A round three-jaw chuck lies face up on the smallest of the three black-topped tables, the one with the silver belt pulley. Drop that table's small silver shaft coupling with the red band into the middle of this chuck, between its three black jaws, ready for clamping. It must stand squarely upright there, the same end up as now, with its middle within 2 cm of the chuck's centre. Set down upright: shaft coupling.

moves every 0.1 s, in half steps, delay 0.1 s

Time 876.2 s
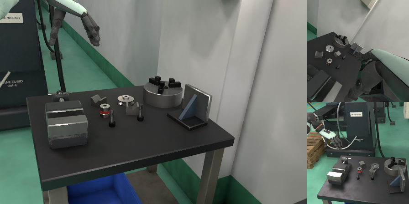C524 R449548444500600500590500544096t515488623i526605624m505606625r484606622l460602603e386555390

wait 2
Rr501490501l500498501
Rr504458494l505476507
Rr505437467l511447495
Rr503449447l512440467
Rr501478457l507462454
Rr500496479l501490466
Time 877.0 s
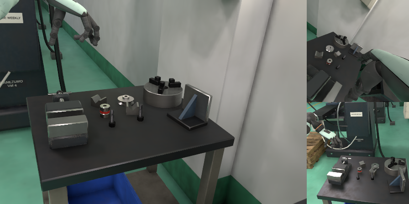C524 R449548444500600500590500544096t515488623i526605624m505606625r489543590l472548597e386555390

Rr500499494l499502485
Rr500501495l500501494
R501504503501502503500t500503501i500497501m500496500
R504512508504504506500t500507501i499493501m500493500r500501498
R505522515509508510500t500510501i499490501m500490500l500500499
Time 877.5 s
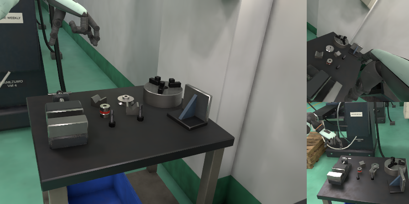C524 R450548444499600501590501543096t515489623i526604625m505604625r489540566l473538560e386555390

R508534520514512514500t500511501i499490500m500489500
R511546528517516517500t500510500i499490500m500489500
R512552530520518520500t500511500i499490500m500489500
R513556533521522518500t500507500i500496500m500498500
R513558535522524517500t500511500i500495500m500494500r500500499l500500499
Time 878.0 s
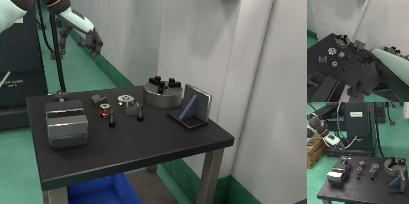C524 R451558451486598515594509533069t515504625i524588626m505589625r489540566l473538560e384555389

R512560536520526516500t500501500i500500499m500498500r500499500l500499500
R512560536520528514500t500502500i500497500m500495500r500500501l500500501
R510554531517524511500t500512499i500494500m500493499r500500499l500500499
R506542524511518504500t501527495i499487499m500487497r500500497l500500498
R508532520510514502500t500502500i500498500m500499500r500501500l500501500
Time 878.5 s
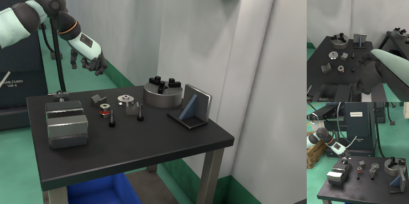C524 R454574462478590537597519512054t515513625i524583626m505582625r489540566l473537560e381555388

R506532517508514503500t500488501i500504500m500505501r500500501l500500501
R508536520508518503500r500500502
R510550531508524501500
R510568542510530497500
R511576545507534492500
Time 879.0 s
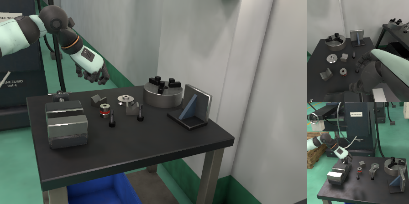C524 R457586470485586549598521494056t515512625i524582625m505582625r489540566l473537559e381555389

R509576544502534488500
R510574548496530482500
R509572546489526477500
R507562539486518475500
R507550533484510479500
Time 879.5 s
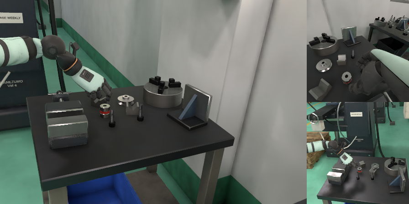C524 R461607482512587548594505468056t515511625i524582625m505582625r489540566l473537559e384553404

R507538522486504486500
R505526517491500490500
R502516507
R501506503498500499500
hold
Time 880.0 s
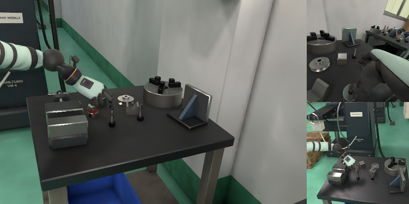C524 R462615487522589539594493465056t515511625i524582625m505582625r489540566l473537559e385550412

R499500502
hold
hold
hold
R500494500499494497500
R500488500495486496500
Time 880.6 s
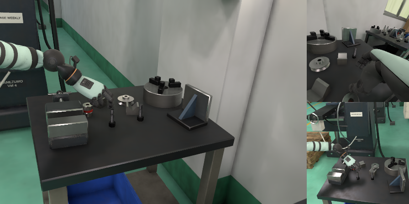C524 R462615487522589539593492465056t515511625i524582625m505582625r489540566l473537559e386550413

R501484498494478493500
R499480502493472491500
R497480501491468490500
R499482504491466490500
R497484501491466490500
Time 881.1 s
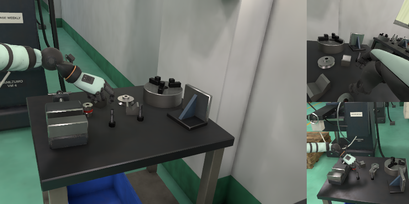C524 R462610487519591537598483491056t515511625i524582625m505582625r489540566l473537559e384553403

R496486500491466490500
R495490502492466488500
R496492505492468488500
R494494504491468490500
R493496506491466490500
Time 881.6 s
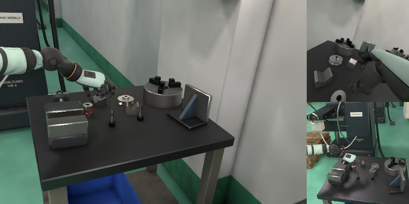C524 R461607488517593534594474524056t515511625i524582625m505582625r489540566l473537559e382554395

R492498504491466490500
R492498504493466491500
R492498504493466491500
R490502503491466490500
R490502505491466490500
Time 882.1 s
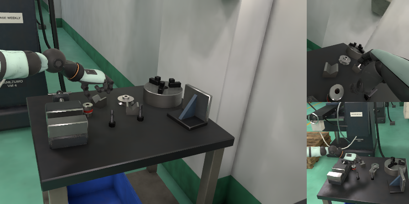C524 R459606489515594531580470552056t515511625i524582625m505582625r489540566l473537559e381555391

R490502505491466490500
R490502503491466490500
R489502502491466490500
R489504502491468490500
R489506502491468490500
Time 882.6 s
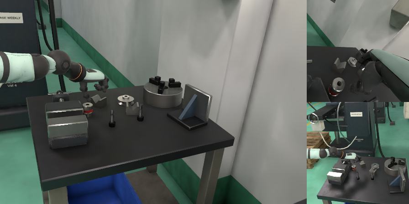C524 R456607490515595527552469579056t515511625i524582625m505582625r489540566l473537559e383555391

R489506502491466490500
R489504502490466492500
R489504502490466492500
R489506502491466490500
R487508500491466490500
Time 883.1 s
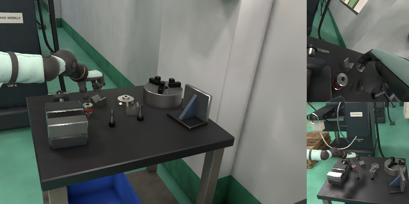C524 R452609490517596523521474594056t515511625i524582625m505582625r489540566l473537559e388554393

R487506501491466490500
R487506500490468492500
R487506500490468492500
R488508498491466490500
R490508498491466490500
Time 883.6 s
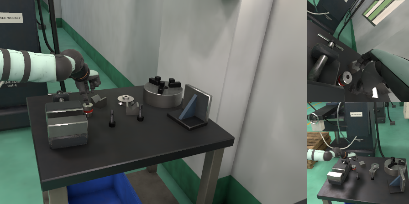C524 R449611490519596520488482598056t515511625i524582625m505582625r489540566l473537559e395552397

R488508498490466492500
R490510498490468492500
R492510499492472493500
R492508497494478493500
R494504498495484496500
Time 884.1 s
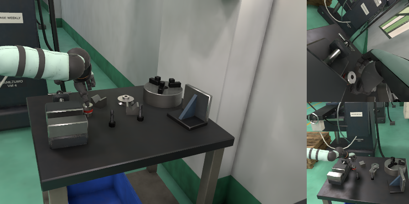C524 R446613489522596518459492591056t515511625i524582625m505582625r489540566l473537559e401550401

R496504499496490499500
hold
hold
hold
hold
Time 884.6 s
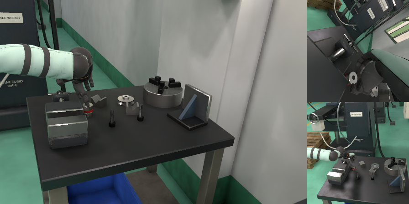C524 R445614489522596517453495588056t515511625i524582625m505582625r489540566l473537559e403549402

hold
R500502500
R503506499
R503510499
R502510501
R502510501
R504510501
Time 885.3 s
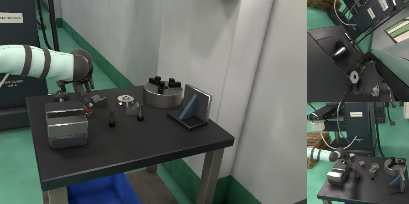C524 R446616489522596517453495588056t515511625i524582625m505582625r489540566l473537559e403549402

R504510501
R502510501
R502510501
R504510501
R504510501
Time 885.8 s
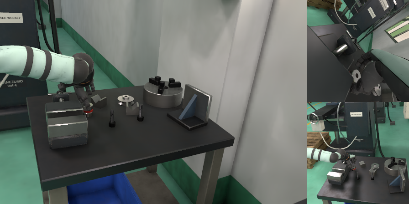C524 R447619489522596517453495588056t515511625i524582625m505582625r489540566l473537559e404548403

R501510503
R501510503
R502508501
R502506501
hold
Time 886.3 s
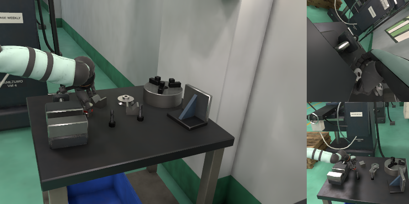C524 R447621490522596517453495588056t515511625i524582625m505582625r489540566l473537559e405548404

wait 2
Rt500503500i500498500m500498500
Rt500507500i500495500m500495500
Rt500510500i499492500m500492500
Rt500511500i499490500m500490500
Rt500511500i499489500m500489500
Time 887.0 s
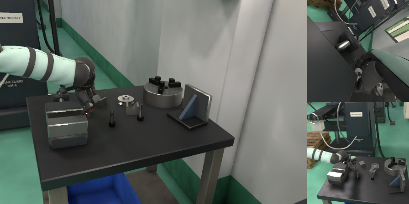C524 R447622490522596517453495588042t515519625i523576625m505576625r489540566l473537559e405548404

Rt500500499i500499500m500499500
Rt500505498i500500499m500499499r500500499l500500499
Rt501514496i500496498m500495497r500500497l500500497
R502498501t502521495i499491498m500491497
R502488501m500491497r500500497l500500497
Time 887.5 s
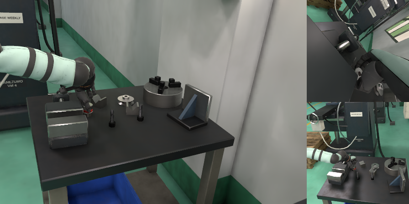C524 R447622490522596517453495588033t515524624i523571625m505572625r489540565l473537558e405548404

R502476501501502498500t501516496i499491498m500490497r500500497l500500498
R506464502501506498500t501512497i499492499m500491498l500500498
R509452503500510500500t501514497r500500497l500500498
R519448505500520500500t501516496i499491498m500490497l500501498
R521450506500530500500t501519495i499491498m500490497r500501497l500501498
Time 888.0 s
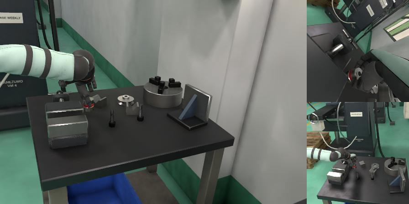C524 R449614490524596517457495590032t515524624i523570625m505571625r489540560l473537554e403549403

R525454507500536500500t502521494m500490496l500501498
R533454510500536500500i499491498r500501498
R539458510500536500500r500501498l500501499
R543462512500536500500
R545466512500536500500
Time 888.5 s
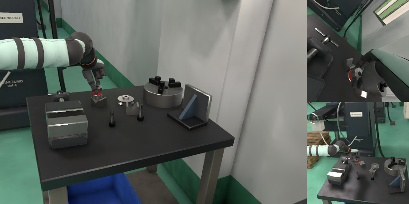C524 R458601492527596507492495600031t515524624i523570625m505571625r488542556l472539552e399550402

R547470511501536498500
R549474512499536497500
R551478512498536499500
R555482514501536498500
R555486512499536497500
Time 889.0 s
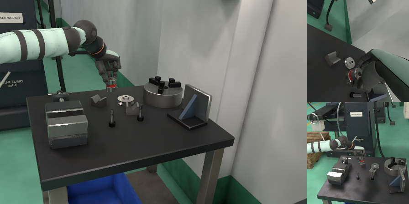C524 R470594495528596498523495597031t515524624i523570625m505571625r488542556l472539551e400549406

R553488511499536497500
R555488514499536497500
R555492514498538499500
R556494515499536497500
R551496512499528497500
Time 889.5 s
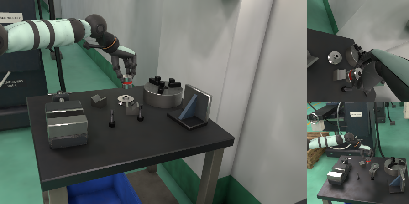C524 R487591498525596488558496581031t515524624i523570625m505571625r488542556l472539551e406541421

R541498509499522497500
R534498506
R523498506500504500500
R513500500
R504498501
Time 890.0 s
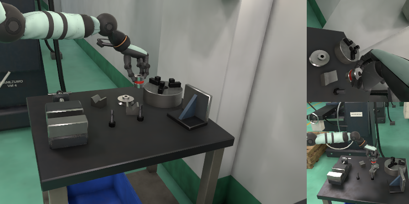C524 R496591500523596484568495573031t515524624i523570625m505571625r488542556l472539551e411535428

hold
hold
hold
R500500500
B503502500
B512507500
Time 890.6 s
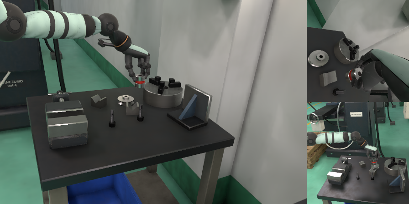C524 R496591500523596484568495573031t515524624i523570625m505571625r488542556l472539551e411535428

B524515500
B535522500
B543527500
B548530501
B549531501
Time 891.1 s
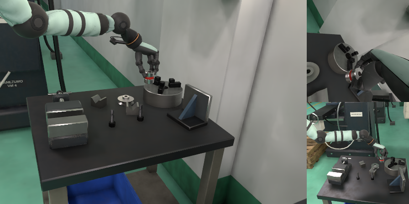C524 R507591517524596484568495573031t515524624i523570625m505571625r488542556l472539551e420535442

B546529500
B540525500
B531519500
B519512500
hold
